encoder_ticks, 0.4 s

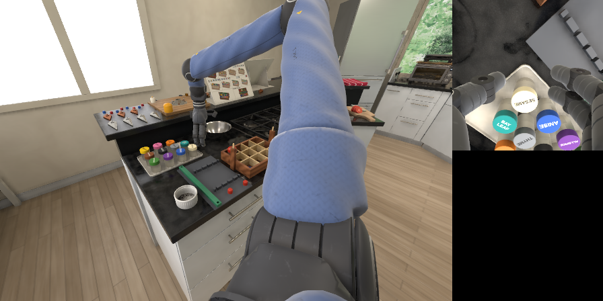R joints -20 127 -1 97 -61 31 -4, 639 -729 104, 0 0 -100, -43 90 0, 57, tips 0 -40 176, 15 39 178, -15 39 178. Torso joints 625. Base. Head -59 31. Camera 101 -87 543, 44 -73 -52, -86 -52 0
1817,3491,2042,3147,1356,2401,2003,57,0,-40,176,15,39,178,-15,39,178,625,0,0,2048,1378,2402

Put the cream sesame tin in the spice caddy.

1730,3523,2093,3108,1400,2413,1967,57,0,-40,176,15,39,178,-15,40,178,625,0,0,2048,1378,2402
